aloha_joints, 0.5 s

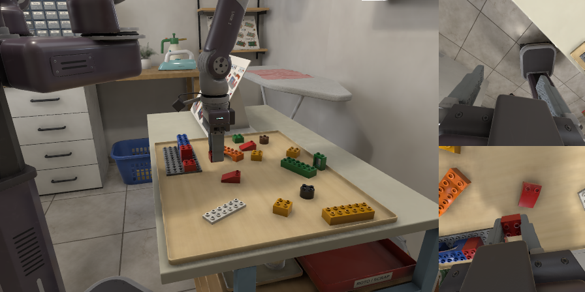R joints 31 49 31 120 1 -21 13, 247 -303 65, -1 0 -100, -71 -70 1, 31. L joints 12 16 18 107 0 39 -27, 411 262 313, -1 0 -100, -27 -96 0, 94. Torso joints 816. Base. Camera -341 -677 362, 79 49 -37, 52 -85 -2
[0.206, 0.278, 0.309, 1.872, -0.003, 0.687, -0.478, 1.00, 0.544, 0.862, 0.545, 2.102, 0.018, -0.367, 0.235, 0.33, 0.816, 0.000, 0.000, 0.000]

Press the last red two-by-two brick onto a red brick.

[0.206, 0.276, 0.308, 1.873, -0.002, 0.689, -0.479, 1.00, 0.221, 0.881, 0.653, 2.152, -0.007, -0.544, 0.572, 0.20, 0.815, 0.000, 0.000, 0.000]
